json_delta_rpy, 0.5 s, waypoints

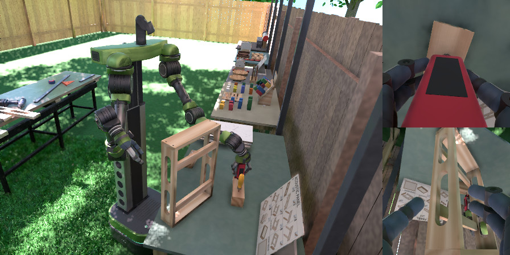R 451 -475 1211, 39 41 -82, -77 63 -5, 55, tips 0 -37 145, 12 35 146, -12 36 147. L 745 75 923, -1 2 -100, 84 55 0, 36, tips 0 26 145, 12 -27 146, -12 -27 146. Base. Camera 1135 -1167 1867, -46 76 -46, 84 55 6

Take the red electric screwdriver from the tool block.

{"right": {"position": {"x": -0.1, "y": -0.1, "z": 0.0}, "thumb": {"thumb_x": 0.0, "thumb_y": 0.3, "thumb_z": -0.7}, "index": {"index_x": 0.0, "index_y": 0.3, "index_z": 0.0}, "middle": {"middle_x": 0.0, "middle_y": -0.1, "middle_z": 0.1}}, "left": {"position": {"x": 1.0, "y": -0.6, "z": 29.5}, "rotation": {"roll": 0.0, "pitch": -0.1, "yaw": 0.0}, "grip": 0.16, "thumb": {"thumb_x": 0.0, "thumb_y": -40.6, "thumb_z": -23.0}, "index": {"index_x": 0.0, "index_y": 36.0, "index_z": -16.0}, "middle": {"middle_x": 0.0, "middle_y": 36.0, "middle_z": -16.0}}, "base": {"forward": 0.1, "left": -0.4, "turn_left": 0.0}}
